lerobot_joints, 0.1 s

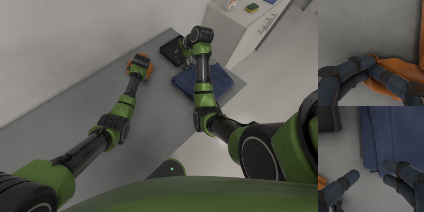R joints 7 25 95 24 -88 147, 646 -244 142, 0 0 -100, -84 -54 0, 32, tips 0 -25 145, 12 24 147, -12 24 146. L joints -24 32 62 -19 -56 -152, 685 -20 18, 4 0 -100, 100 -3 4, 0, tips 0 5 140, 12 -3 143, -12 -8 145. Torso joints 608. Base. Camera 95 -12 792, 43 -8 -90, -18 -98 0
{"right_j1.pos": 6.8, "right_j2.pos": 25.1, "right_j3.pos": 95.3, "right_j4.pos": 24.1, "right_j5.pos": -87.6, "right_j6.pos": 146.8, "right_grip.pos": 26, "right_thumb_x.pos": 0.0, "right_thumb_y.pos": -25.2, "right_thumb_z.pos": 145.1, "right_index_x.pos": 11.5, "right_index_y.pos": 24.3, "right_index_z.pos": 146.8, "right_middle_x.pos": -11.5, "right_middle_y.pos": 24.1, "right_middle_z.pos": 146.2, "left_j1.pos": -24.5, "left_j2.pos": 32.1, "left_j3.pos": 62.2, "left_j4.pos": -18.6, "left_j5.pos": -55.8, "left_j6.pos": -152.0, "left_grip.pos": 0, "left_thumb_x.pos": 0.0, "left_thumb_y.pos": 5.0, "left_thumb_z.pos": 140.4, "left_index_x.pos": 11.5, "left_index_y.pos": -2.6, "left_index_z.pos": 142.5, "left_middle_x.pos": -11.5, "left_middle_y.pos": -8.2, "left_middle_z.pos": 144.7, "t1.pos": 607.7, "forward.pos": 0.0, "left.pos": 0.0, "turn_left.pos": 0.0}

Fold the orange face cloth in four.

{"right_j1.pos": 6.8, "right_j2.pos": 25.2, "right_j3.pos": 95.3, "right_j4.pos": 24.1, "right_j5.pos": -87.7, "right_j6.pos": 146.8, "right_grip.pos": 26, "right_thumb_x.pos": 0.0, "right_thumb_y.pos": -25.3, "right_thumb_z.pos": 145.0, "right_index_x.pos": 11.5, "right_index_y.pos": 24.2, "right_index_z.pos": 146.9, "right_middle_x.pos": -11.5, "right_middle_y.pos": 24.0, "right_middle_z.pos": 146.3, "left_j1.pos": -24.5, "left_j2.pos": 31.5, "left_j3.pos": 64.2, "left_j4.pos": -18.1, "left_j5.pos": -57.4, "left_j6.pos": -152.6, "left_grip.pos": 0, "left_thumb_x.pos": 0.0, "left_thumb_y.pos": -10.8, "left_thumb_z.pos": 132.1, "left_index_x.pos": 11.5, "left_index_y.pos": 8.0, "left_index_z.pos": 137.3, "left_middle_x.pos": -11.5, "left_middle_y.pos": 9.7, "left_middle_z.pos": 135.7, "t1.pos": 607.4, "forward.pos": -0.1, "left.pos": -0.3, "turn_left.pos": 0.0}
